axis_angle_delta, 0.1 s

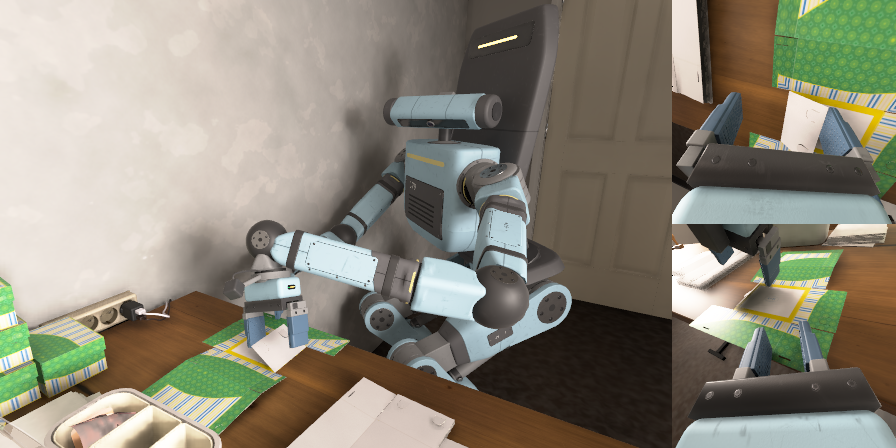R 638 358 21, 26 95 -20, 97 -26 0, 36. L 627 535 52, -2 42 -91, 67 -67 -33, 94. Camera 647 1165 438, -19 -94 -27, -98 20 -1

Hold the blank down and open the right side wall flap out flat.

right position: 0.0 0.0 -0.4; rotation: -0.96 0.28 0.03 0.5
left position: -1.3 1.4 1.4; rotation: -0.86 -0.48 0.17 0.3
